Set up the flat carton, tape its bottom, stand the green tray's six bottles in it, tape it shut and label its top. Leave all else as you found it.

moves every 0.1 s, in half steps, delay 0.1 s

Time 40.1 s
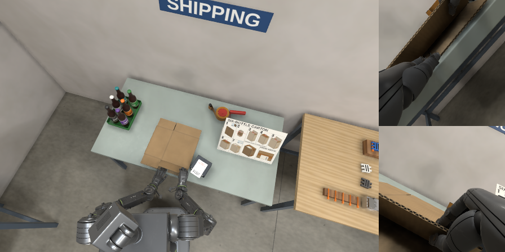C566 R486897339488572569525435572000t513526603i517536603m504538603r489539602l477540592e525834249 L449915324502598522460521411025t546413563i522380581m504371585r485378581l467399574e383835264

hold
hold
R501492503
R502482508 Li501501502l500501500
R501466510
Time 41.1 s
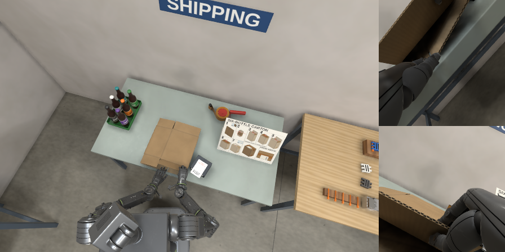C566 R486888341487574566526438574000t513526603i517536603m504537603r489538602l477540592e528833246 L449915324502598522460521411025t546413563i523379581m504371585r485378581l467399574e383835264

R477432519479500508500
R473432521473500510500 Lm501511511
R471434525469500512500
R467436527466500514500e518490548 Li501501501
R464440529463498515500
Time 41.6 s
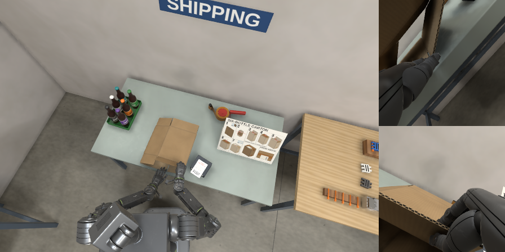C566 R482878344484581556529450581000t513526603i517536603m504537603r489538602l477540592e530832246 L449915324502598522460521411026t546413563i522379581m503370585r485378581l467399574e383835264

R461442530460498516500 Lm502512512
R457446533458498515500 Li501502502
R454450533457498516500 Lm503512512
R450454533458498515500 Lm504512512
R447460534460498516500 Ll500501500
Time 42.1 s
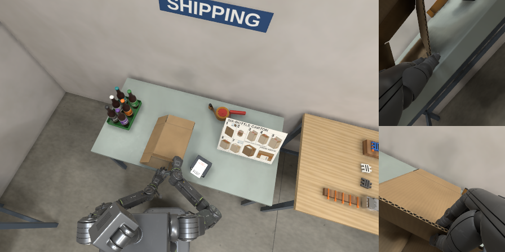C566 R475868350475591532533477592000t512526603i517535603m504538603r489539602l477540592e532831259 L449914324502598522460521411026t546413563i522379581m502370585r485378581l467398574e383835264

R444464534464500513500
R442470535467500513500 Lm505512511l500498497
R440474534472500511500 Lm505512511
R437478532478500510500
R436482529484500507500 Lm506512511
